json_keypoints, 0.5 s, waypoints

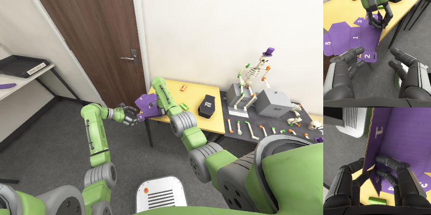R 569 -101 841, -25 -8 -96, 91 30 -27, 3, tips 19 -14 144, 18 5 142, -18 5 143, -18 -9 143. L 533 99 911, 20 -74 -64, -97 -25 0, 60, tips 18 38 146, 18 -38 147, -18 -38 147, -18 38 147. Base. Camera 109 -11 1516, 61 -10 -79, -16 -99 0
{"right": {"points": [598.9, -91.7, 957.0, 558.2, -104.9, 844.3, 578.9, -98.0, 838.3], "thumb": [18.5, -13.8, 143.6], "index": [18.4, 4.8, 142.2], "middle": [-18.4, 5.1, 142.5], "ring": [-18.4, -9.0, 143.5]}, "left": {"points": [509.7, 187.8, 987.4, 494.7, 88.5, 910.5, 571.6, 108.8, 910.5], "thumb": [18.4, 37.7, 146.3], "index": [18.4, -37.8, 146.7], "middle": [-18.4, -37.8, 146.7], "ring": [-18.4, 37.8, 146.7]}, "base": [0.0, 0.0, 0.000]}

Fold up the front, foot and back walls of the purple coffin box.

{"right": {"points": [597.4, -92.8, 960.6, 576.1, -116.0, 844.3, 589.5, -101.6, 840.7], "thumb": [18.5, -10.2, 142.3], "index": [18.4, -1.9, 138.8], "middle": [-18.4, -5.9, 137.5], "ring": [-18.4, 3.8, 138.3]}, "left": {"points": [510.2, 188.0, 987.8, 495.2, 88.8, 910.9, 572.3, 109.1, 911.0], "thumb": [18.4, 37.1, 146.4], "index": [18.4, -37.4, 146.2], "middle": [-18.4, -37.4, 146.2], "ring": [-18.4, 38.0, 146.2]}, "base": [-0.1, -0.4, 0.000]}
